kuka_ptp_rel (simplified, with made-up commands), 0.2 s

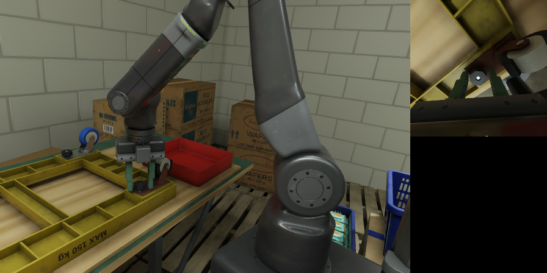R joints -32 29 109 0 42 55, 407 144 80, 0 0 -100, -38 -92 0, 40. Torso joints 464. Base. Camera -125 479 413, 66 -69 -30, -70 -71 8

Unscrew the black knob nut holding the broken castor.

PTP_REL {A1 -0.13, A2 -0.12, A3 0.19, A4 -0.33, A5 -0.41, A6 24.17}
